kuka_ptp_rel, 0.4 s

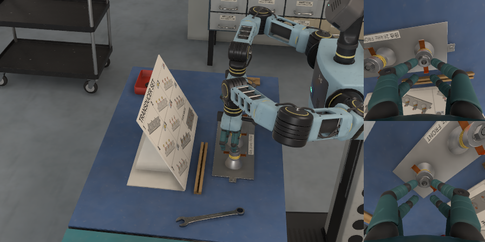R joints 95 46 -90 122 -85 92 -145, 382 -124 88, -1 0 -100, 75 66 0, 25, tips 18 -20 131, 19 21 132, -19 19 131, -19 -20 131. L joints 114 41 -111 115 -75 78 145, 413 125 87, 0 0 -100, 25 97 0, 23, tips 19 20 131, 19 -20 131, -19 -20 131, -19 20 131. Torso joints 591. Base. Camera 565 1517 1164, 1 -82 -58, -100 -2 2

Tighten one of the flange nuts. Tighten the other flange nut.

R: PTP_REL {A1 -0.25, A2 0.00, A3 0.13, A4 -0.03, A5 -0.17, A6 0.06, A7 -0.02}
R: GRIP(24.6)
L: PTP_REL {A1 -0.11, A2 0.04, A3 -0.06, A4 0.06, A5 -0.17, A6 -0.09, A7 0.35}
L: GRIP(23.2)
